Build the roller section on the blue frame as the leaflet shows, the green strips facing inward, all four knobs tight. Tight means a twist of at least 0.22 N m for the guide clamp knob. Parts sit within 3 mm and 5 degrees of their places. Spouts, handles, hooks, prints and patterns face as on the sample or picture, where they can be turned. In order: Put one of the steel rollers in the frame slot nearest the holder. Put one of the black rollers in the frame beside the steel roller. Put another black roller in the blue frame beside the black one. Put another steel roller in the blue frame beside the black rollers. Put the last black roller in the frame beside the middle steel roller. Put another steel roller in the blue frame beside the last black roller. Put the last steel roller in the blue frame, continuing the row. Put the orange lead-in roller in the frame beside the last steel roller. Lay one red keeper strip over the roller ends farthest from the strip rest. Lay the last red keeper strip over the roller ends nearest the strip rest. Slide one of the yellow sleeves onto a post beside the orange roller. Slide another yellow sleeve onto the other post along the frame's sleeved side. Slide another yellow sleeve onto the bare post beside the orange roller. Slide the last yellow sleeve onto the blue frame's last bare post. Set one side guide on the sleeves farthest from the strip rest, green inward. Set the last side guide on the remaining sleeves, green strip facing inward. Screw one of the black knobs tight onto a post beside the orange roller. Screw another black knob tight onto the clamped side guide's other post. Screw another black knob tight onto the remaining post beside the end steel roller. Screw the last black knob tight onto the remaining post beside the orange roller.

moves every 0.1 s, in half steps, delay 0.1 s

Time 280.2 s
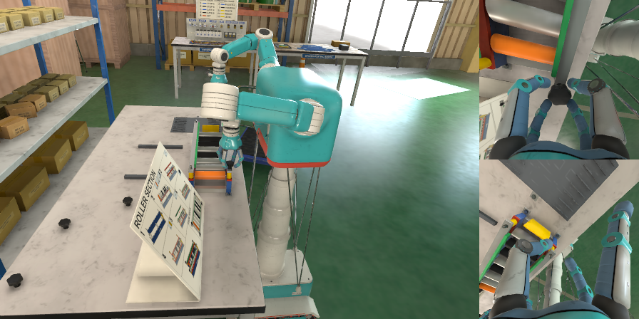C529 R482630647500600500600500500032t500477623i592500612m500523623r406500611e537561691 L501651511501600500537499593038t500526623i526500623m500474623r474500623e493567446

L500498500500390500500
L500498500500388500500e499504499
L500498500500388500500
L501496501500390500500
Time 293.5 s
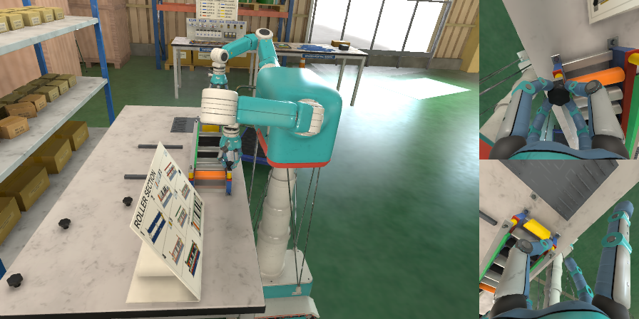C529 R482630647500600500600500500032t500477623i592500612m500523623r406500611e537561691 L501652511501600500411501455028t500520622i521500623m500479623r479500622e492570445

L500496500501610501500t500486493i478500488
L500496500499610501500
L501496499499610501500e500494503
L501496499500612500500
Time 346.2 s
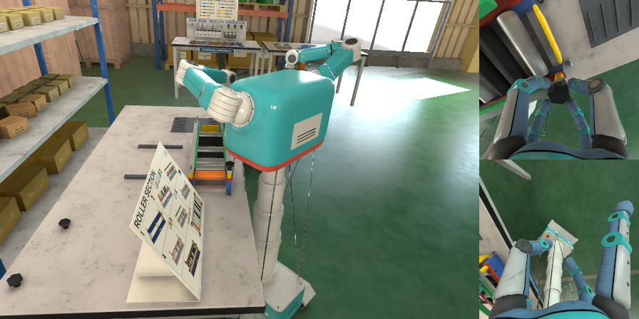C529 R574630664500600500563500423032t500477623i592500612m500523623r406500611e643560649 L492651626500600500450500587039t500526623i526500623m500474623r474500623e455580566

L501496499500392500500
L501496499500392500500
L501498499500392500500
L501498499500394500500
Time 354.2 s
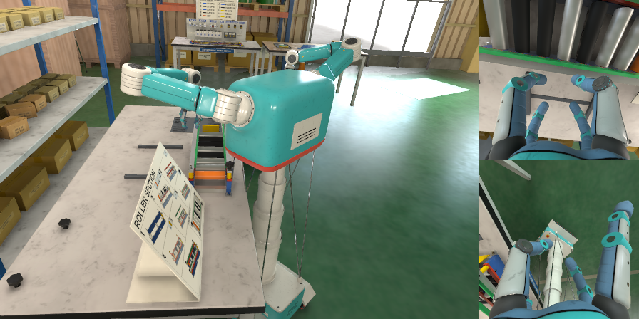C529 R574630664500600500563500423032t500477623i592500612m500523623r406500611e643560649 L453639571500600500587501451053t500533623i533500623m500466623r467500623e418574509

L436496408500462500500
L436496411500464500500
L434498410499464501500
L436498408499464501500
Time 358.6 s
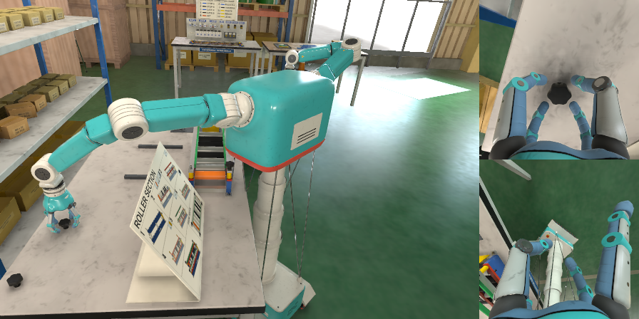C529 R574630664500600500563500423032t500477623i592500612m500523623r406500611e643561648 L368678447499600500518500598050t500532623i532500623m500468623r468500623e429586455

Lt500495500i494500500m500505500r505500500
Lt500496500i494500500m500505500r505500500
Lt500496500i494500500m500505500r505500500
Lt500496500i494500500m500505500r505500500
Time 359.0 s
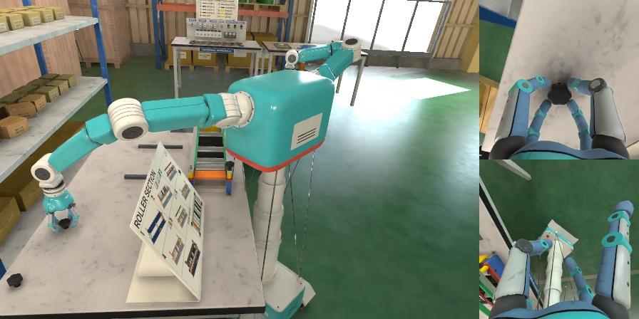C529 R574630664500600500563500423032t500477623i592500612m500523623r406500611e643561648 L368679447499600500518500598039t500526623i525500623m500474623r474500623e429586455

Lt500496500i494500500m500505500r505500500
Lt500495500i494500500m500505500r505500500
Lt500501500i499500499m500505500r503500500
Lt500501500m500503500r500500499
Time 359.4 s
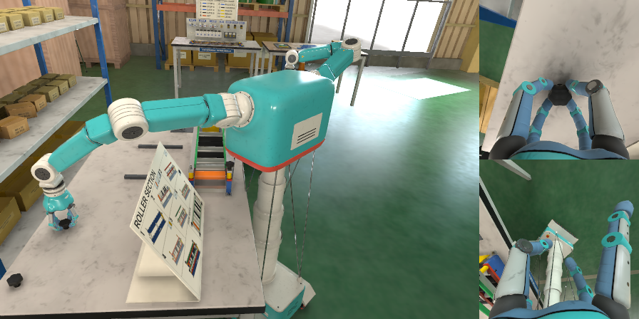C529 R574630664500600500563500423032t500477623i592500612m500523623r406500611e643561648 L368678447499600500518500598031t500523623i521500624m500478623r477500624e429586455

Lt500489495i483500492m500515493r516500493
Lt500478489i469500482m500528483r529500483
Lt500472483i461500471m500536472r538500473
Li463500473m500535474r537500474
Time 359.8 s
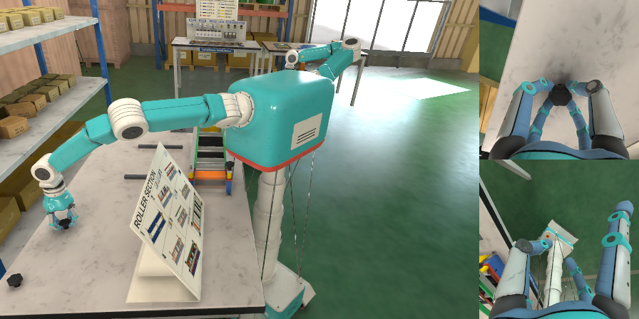C529 R574630664500600500563500423032t500477623i592500612m500523623r406500611e643561648 L368679447499600500518500598027t500521623i519500623m500481623r479500623e429586455

Lt500474484
hold
hold
L500468500
L501436501500498500500
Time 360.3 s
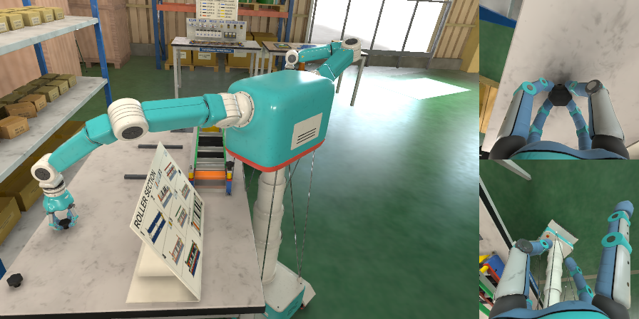C529 R574630664500600500563500423032t500477623i592500612m500523623r406500611e643561648 L368678447500600500519500598026t500521622i519500623m500481622r479500622e429586455

L506410508500496500500
L513404521500490500500
L524422549500480500500
L539448575500470500500
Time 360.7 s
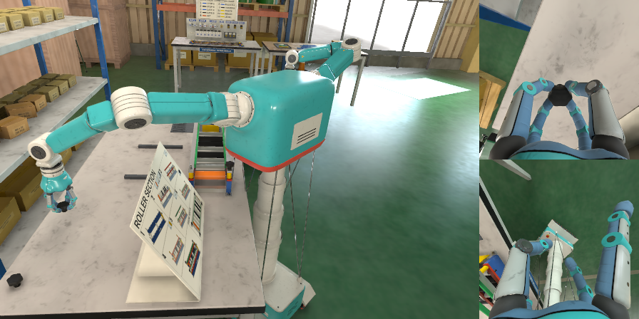C529 R574630664500600500563500423032t500477623i592500612m500523623r406500611e643561648 L370660451499600500513500599026t500521622i519500623m500481622r479500622e434576450

L544470589500464500500
L546484593501462499500
L546488593501462499500
L546488593500462500500
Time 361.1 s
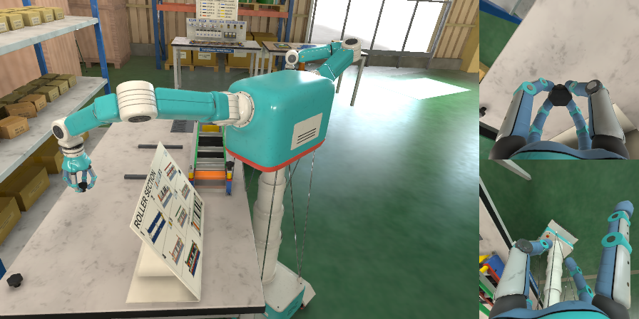C529 R574630664500600500563500423032t500477623i592500612m500523623r406500611e643561648 L379655470499600500487500599026t500521622i519500623m500481622r479500622e439570446

L547488595500462500500
L547488595501462499500
L546488593501462499500
L546488593501462499500
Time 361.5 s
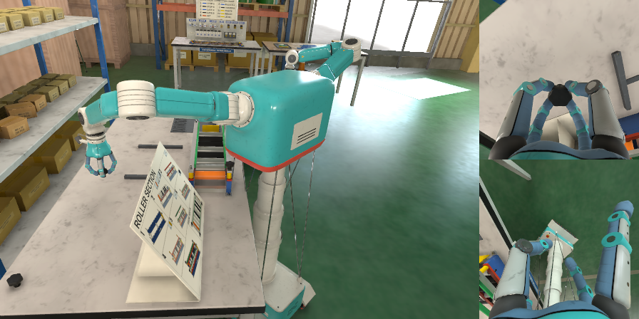C529 R574630664500600500563500423032t500477623i592500612m500523623r406500611e643561648 L389653490499600500461500592026t500521622i519500623m500481622r479500622e439569447

L547488592501462499500
L547488592500460500500e473502533
L546488593500460500500
L547486595501462499500
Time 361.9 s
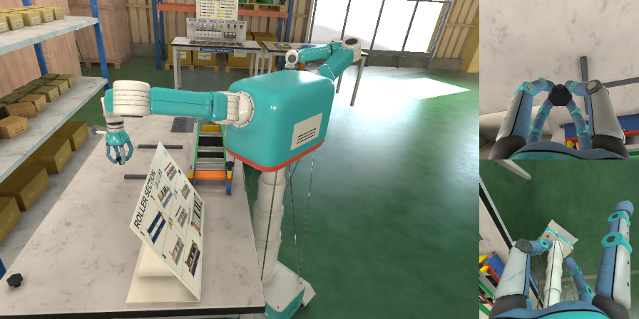C529 R574630664500600500563500423032t500477623i592500612m500523623r406500611e643561648 L398651510499600500437500578026t500521622i519500623m500481622r479500622e434570452

L549488593501462499500i463499472m500534475r536499474
L546488593500462500500
L546488593500462500500
L547488595500462500500e466504574
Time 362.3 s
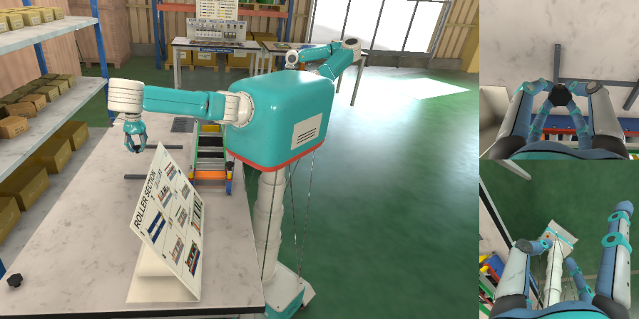C529 R574630664500600500563500423032t500477623i592500612m500523623r406500611e643561648 L408649531500600500418500557026t500521622i519500623m500481622r479500622e426572463

L547488595501462499500e471500578
L547488592501462499500
L547488592500462500500i463499472m499534476r536499474
L547486592501462501500i463499472r536499474
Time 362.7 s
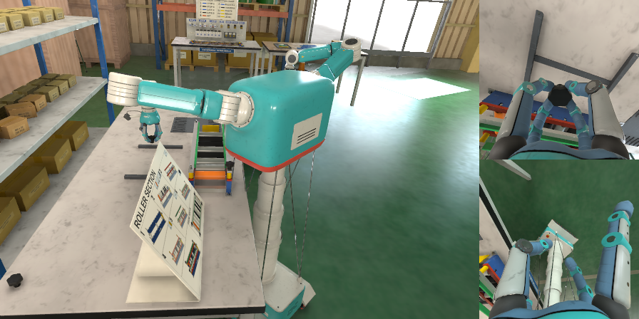C529 R574630664500600500563500423032t500477623i592500612m500523623r406500611e643561648 L418647551500600500406500533026t500521622i519500623m500481622r479500622e420572479

L546488593501462501500i463499472r536499474
L547488592500462500500i463499472m499534476r536499474
L549486593501462499500i463499472m499534476r536499474e503496599
L549488593501462499500i463499472m499534476r536498474
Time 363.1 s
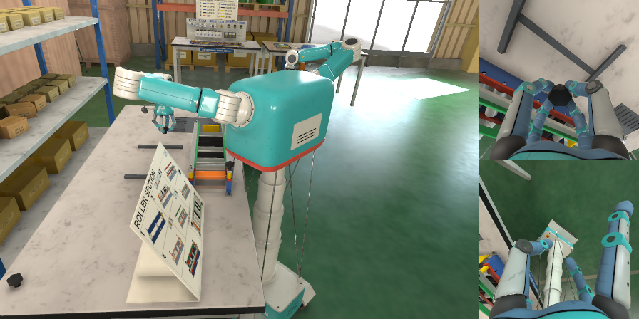C529 R574630664500600500563500423032t500477623i592500612m500523623r406500611e643561648 L428644571500600500400500506026t500521622i519500623m500481622r479500622e417574499

L547488592500462500500i463498472m499534476r536498474
L547488592500462500500i463498472m499534476r536498474
L547486592501462499500i463498472m499534476r536498474
L549486593503462500500i463498472m499534476r536498474
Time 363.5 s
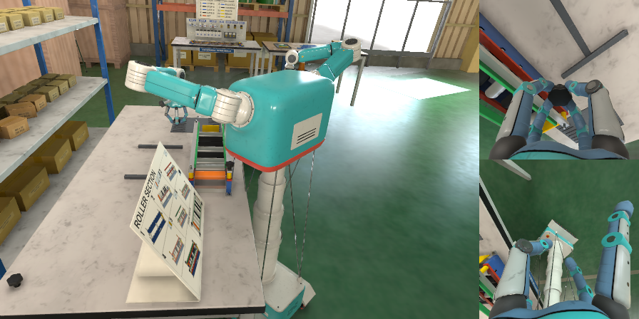C529 R574630664500600500563500423032t500477623i592500612m500523623r406500611e643561648 L438642591500600500403500478026t500521622i519500623m500481622r479500622e420573520

L547488592501462501500i463498472m499534476r536498474
L547488592500464500500i463498472m499534476r536498474
L546488587500466500500i463498472m499534476r536498474
L543488582500466500500i463498472m499534476r536498474
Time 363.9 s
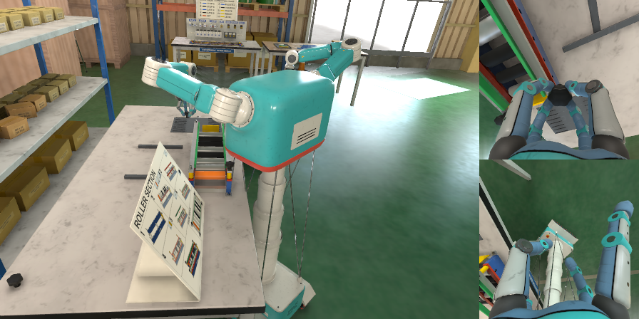C529 R574630664500600500563500423032t500477623i592500612m500523623r406500611e643561648 L447640611500600500412500452026t500521622i519500623m500481622r479500622e429574540

L537492571500470500500i463498472m499534476r536498474
L530496558503476500500i463498472m499534476r536498474
L519508535503486500500i463498472m499534476r536498474
L509518514i463498472m499534476r536498474
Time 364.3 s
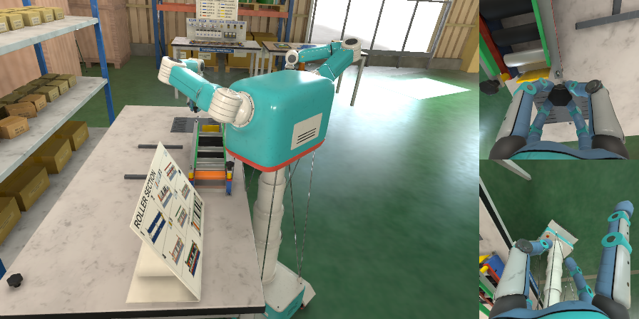C529 R574630664500600500563500423032t500477623i592500612m500523623r406500611e643561648 L454640626500600500424500435026t500521622i519500623m500481622r479500622e441576555

L501516501500498500500i463498472m499534476r536498474
Li463498472m499534476r536498474
Li463498472m499534476r536498474
L501496499i463498472m499534476r536498474
L501498496i463498472m499534477r536498474
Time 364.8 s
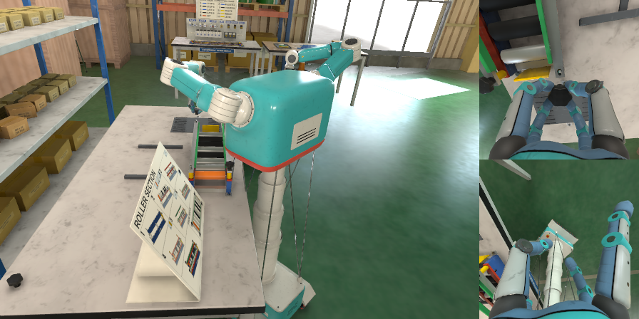C529 R574630664500600500563500423032t500477623i592500612m500523623r406500611e643561648 L455643627500600500425500434026t500521622i519500623m500481622r479500622e442578557

L500506483i463498472m499534477r536498474
L498516470501500499500i463498472m499534477r536498474
L498522473i463498472m499534477r536498474
L500522486i463498472m499534477r536497474
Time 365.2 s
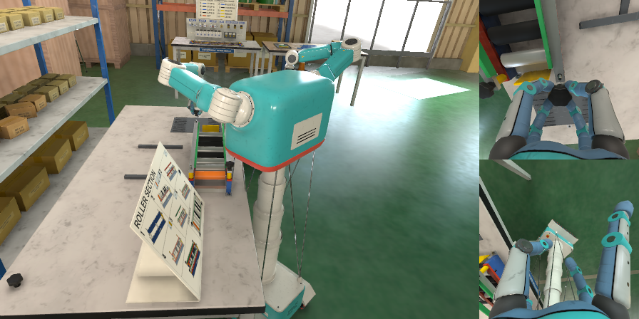C529 R574630664500600500563500423032t500477623i592500612m500523623r406500611e643561648 L455644624500600501425501434026t500521622i519500623m500481622r479500622e440578554

L501514496i463498472m499534477r536497474
L501506501i463497472m499534477r536497474
L500504503i463497472m499534477r536497474
L500502503i463497472m499534477r536497474
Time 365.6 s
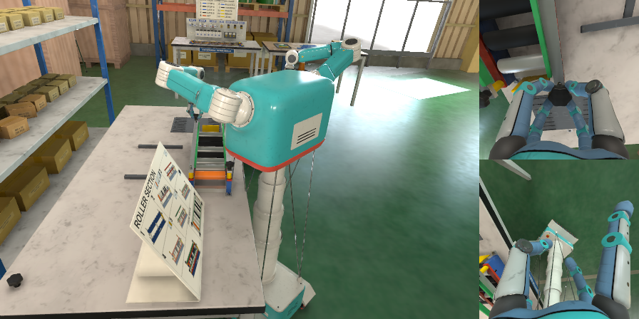C529 R574630664500600500563500423032t500477623i592500612m500523623r406500611e643561648 L454648622501600501425501434026t500521622i519500623m500481622r479500622e438580553

L501502504i463497472m499534477r536497474
L503502503i463497472m499534477r536497474
L501502501i463497472m499534477r536497474
L501502499i463497472m499534477r536497474
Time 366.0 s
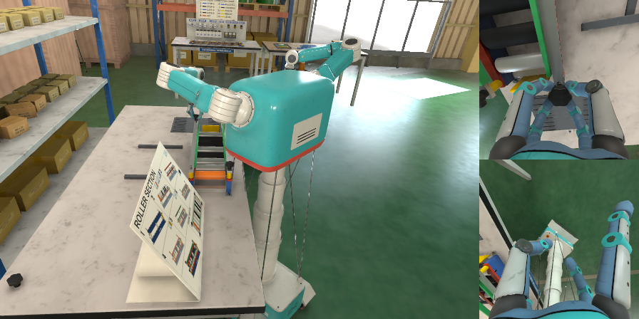C529 R574630664500600500563500423032t500477623i592500612m500523623r406500611e643561648 L454649623501600501425501434026t500521622i519500623m500481622r479500622e439581554

L500504497i463497472m499534477r536497474
Li463497472m499534477r536497474
L500500497i463497471m499534476r536497473
Li463497471m499534476r536497473
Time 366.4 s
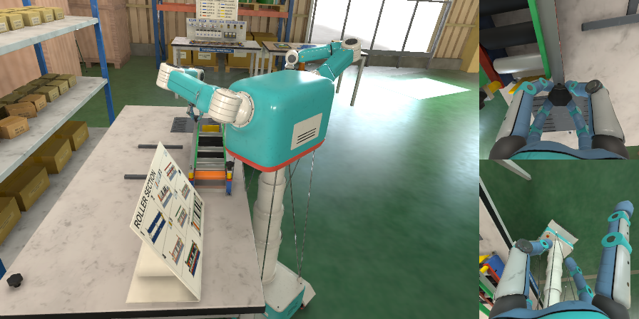C529 R574630664500600500563500423032t500477623i592500612m500523623r406500611e643561648 L454651623501600501425501434026t500521622i519500623m500481622r479500622e439581554

Li463497472m499534477r536497474
Li463497472m499534477r536497474
L501498499500502500500t500476486i464497474m499531479r534497476
L501500499500516500500t500478488i467497477m499529482r532497479
L500502500500534500500t500480489i469497479m499526484r530497481
L499500499501566501500t500481490i470496481m499525486r528496483
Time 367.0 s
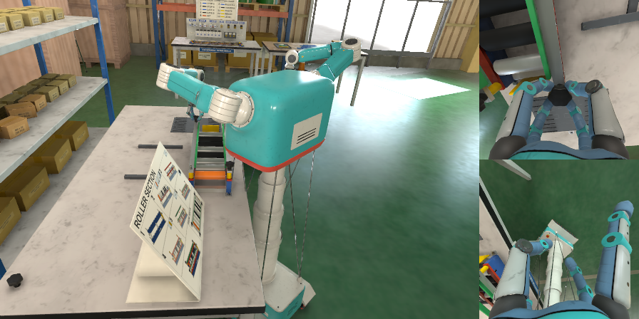C529 R574630664500600500563500423032t500477623i592500612m500523623r406500611e643561648 L455651623501600501422501438026t500521622i519500623m500481622r479500622e439582554

L499500499501592501500t500482491i471496482m498524487r527496484
L499500499501606501500t500483491i472496483m498523488r526496485
L500500500501608501500t500483492i473496484m498522488r526496486
L500500500501608501500i473496484m498522488r525496486
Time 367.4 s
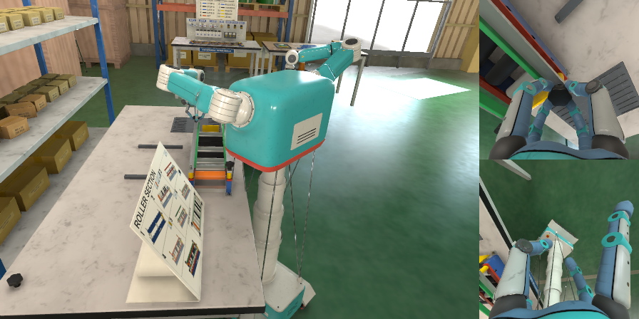C529 R574630664500600500563500423032t500477623i592500612m500523623r406500611e643561648 L454651623501600501400501493027t500521622i519500623m500481623r479500622e439583554

L500500500501608501500t500484492i473496484m498522488r525496486
L500500500501610501500i474496485m498523488r525496486
L500500500501610501500i474496485m498522488r525496486
L501500501501608501500i474496485m498522488r525496486
